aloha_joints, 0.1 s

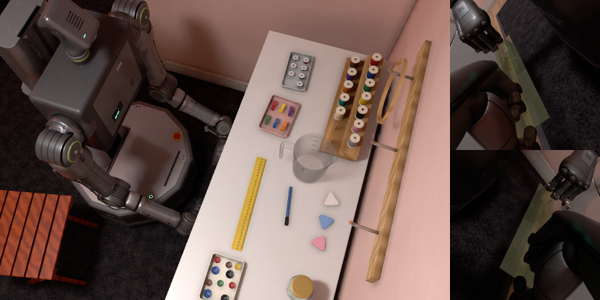R joints 3 -2 60 42 -59 -115, 431 -132 158, 21 0 -98, 0 100 0, 4, tips 21 24 130, 23 39 94, 7 52 89, -12 48 79, -25 46 71. L joints 3 -3 61 41 -59 -114, 427 120 158, 21 0 -98, 0 100 0, 4, tips 21 -24 130, 24 -39 94, 7 -52 88, -12 -48 79, -26 -46 71. Torso joints 457. Camera 793 -599 2208, -17 36 -92, 94 34 -5
[0.045, -0.048, 1.063, 0.718, -1.022, -1.993, 0.03, 0.021, -0.024, 0.130, 0.024, -0.039, 0.094, 0.007, -0.052, 0.088, -0.012, -0.048, 0.079, -0.026, -0.046, 0.071, 0.053, -0.027, 1.056, 0.738, -1.026, -2.004, 0.03, 0.021, 0.024, 0.130, 0.023, 0.039, 0.094, 0.007, 0.052, 0.089, -0.012, 0.048, 0.079, -0.025, 0.046, 0.071, 0.457]

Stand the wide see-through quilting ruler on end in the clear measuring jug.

[0.044, -0.054, 1.070, 0.713, -1.027, -1.987, 0.00, 0.020, -0.029, 0.128, 0.024, -0.039, 0.094, 0.007, -0.052, 0.089, -0.012, -0.048, 0.079, -0.025, -0.046, 0.070, 0.053, -0.033, 1.061, 0.733, -1.030, -1.998, 0.00, 0.020, 0.028, 0.128, 0.023, 0.038, 0.094, 0.007, 0.052, 0.089, -0.012, 0.048, 0.079, -0.025, 0.046, 0.071, 0.482]
